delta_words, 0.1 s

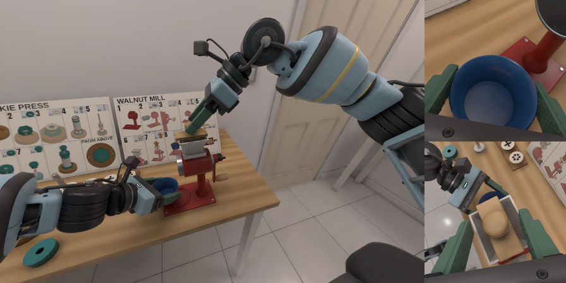R -48 154 314, -66 75 -3, -3 1 100, 54. L -143 373 296, 49 58 66, 80 0 -60, 84. Base. Camera 434, 0 55 83, 100 0 0

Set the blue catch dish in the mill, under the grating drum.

R right 13 up 22 away 1 L right 20 down 4 away 6 cw 1 close 4 B500500500
